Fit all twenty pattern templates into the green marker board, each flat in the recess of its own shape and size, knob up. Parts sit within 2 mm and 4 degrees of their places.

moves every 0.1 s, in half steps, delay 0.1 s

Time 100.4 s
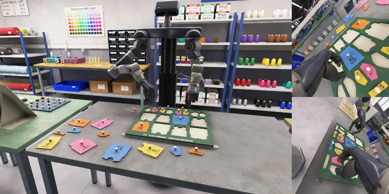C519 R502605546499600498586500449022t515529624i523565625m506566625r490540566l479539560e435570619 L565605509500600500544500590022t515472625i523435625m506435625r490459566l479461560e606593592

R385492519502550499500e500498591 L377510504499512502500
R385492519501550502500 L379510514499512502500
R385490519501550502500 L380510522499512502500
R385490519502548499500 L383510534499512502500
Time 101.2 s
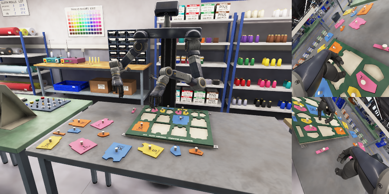C519 R450602553500600500525500403022t515528624i523565625m506566625r490540566l478539560e439570653 L511610519501600500560499580022t515472625i523435625m506435625r490459566l479461560e596585565

R391490519500548500500 L401510570501512502500e438484477
R405490517501542502500 L414510567501510502500e440484483
R421492513501536502500 L427508559501510502500
R442494509501528502500 L441506549501508502500
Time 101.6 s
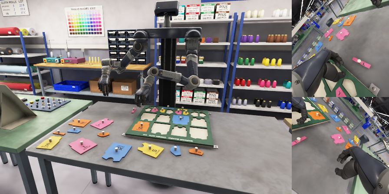C519 R426600557500600500489500401022t515528624i523565625m506566625r490540566l478539560e440569657 L488612534500600500567500574022t515472625i523435625m506435625r490459566l479461560e582581560

R463494508500518500500e494492502 L457506539501506502500
R483496505 L477514523498504501500
R496498501499502502500 L494520510
L502516501
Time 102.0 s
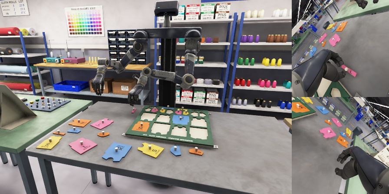C519 R416599559500600500474500403022t515528624i523565625m506566625r490540566l478539560e439568657 L478615542500600500571500571022t515472625i523435625m506435625r490459566l479461560e574579559

L504506499
R504498501500500500500
hold
hold
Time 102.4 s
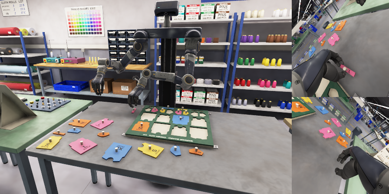C519 R416599559499600500474500403022t515528624i523565625m506566625r490540566l478539560e439568657 L478617542500600500571500570022t515472625i523435625m506435625r490459566l479461560e575580560

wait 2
R504498501
R506496500
hold
R504498501
hold
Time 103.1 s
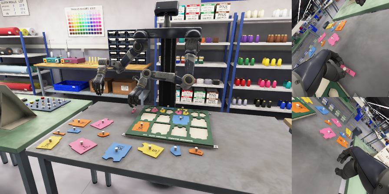C519 R416599558499600500474500403022t515528624i523565625m506566625r490540566l478539560e439568657 L478617542500600500571500570022t515472625i523435625m506435625r490459566l479461560e575580560

hold
L504516501502500501500
L504534501
L504532501
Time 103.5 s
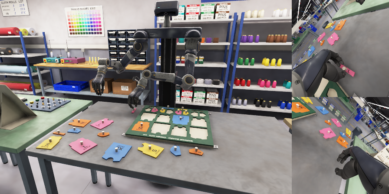C519 R417599558499600500474500403022t515528624i523565625m506566625r490540566l478539560e439568657 L478620542500600501571500571022t515472625i523435625m506435625r490459566l479461560e575580561

L502522501t500495500i500503500m500504500
L502510501i500504500m500505500
Lt500495500m500505500
Lt500495500i500504500m500505500
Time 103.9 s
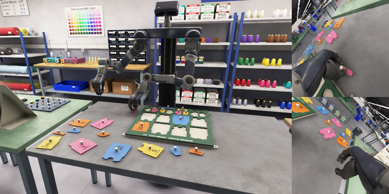C519 R417599558499600500474500403022t515528624i523565625m506566625r490540566l478539560e439568657 L478624542500600501571500570014t515468625i523438625m506439625r490459566l479461560e576582562

Lt500495500i500504500m500505500
Lt500495500i500504500m500505500
Lt500499500i500504500m500505500
Li500499500m500505500
